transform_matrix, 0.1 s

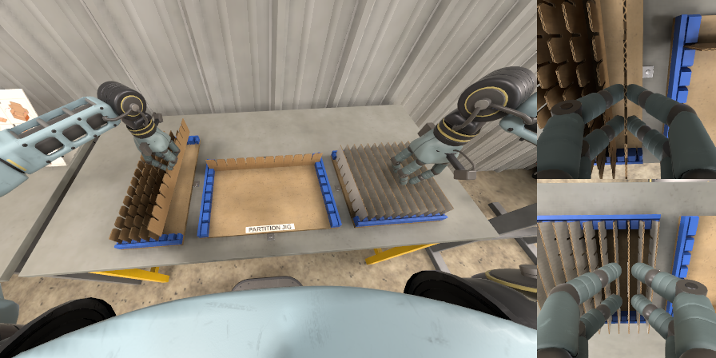R 363 -378 202, -1 0 -100, -1 100 0, 9, tips 19 -12 131, 19 13 131, -19 13 131, -19 -13 131. L 508 289 127, 0 0 -100, -5 -100 0, 0, tips 19 6 130, 19 -8 130, -19 -7 130, -19 6 130. Base. Head -4 57. Camera 123 -5 594, 54 -4 -84, -7 -100 0
right matrix: -1.000 -0.008 -0.005 0.363 -0.008 1.000 0.004 -0.378 0.005 0.004 -1.000 0.202; gripper: 0.009; thumb: 0.019 -0.012 0.131; index: 0.019 0.013 0.131; middle: -0.019 0.013 0.131; ring: -0.019 -0.013 0.131
left matrix: 0.999 -0.046 0.005 0.508 -0.046 -0.999 -0.002 0.289 0.005 0.001 -1.000 0.127; gripper: 0.000; thumb: 0.019 0.006 0.130; index: 0.019 -0.008 0.130; middle: -0.019 -0.007 0.130; ring: -0.019 0.006 0.130
base: 0.000 0.000 0.000
head: -0.070 0.997

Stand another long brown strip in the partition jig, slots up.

right matrix: -1.000 -0.008 -0.005 0.364 -0.008 1.000 0.005 -0.378 0.005 0.005 -1.000 0.202
left matrix: 0.978 -0.208 -0.002 0.510 -0.208 -0.978 -0.001 0.254 -0.002 0.001 -1.000 0.152; thumb: 0.019 -0.005 0.125; index: 0.019 0.010 0.121; middle: -0.019 0.010 0.121; ring: -0.019 -0.010 0.122
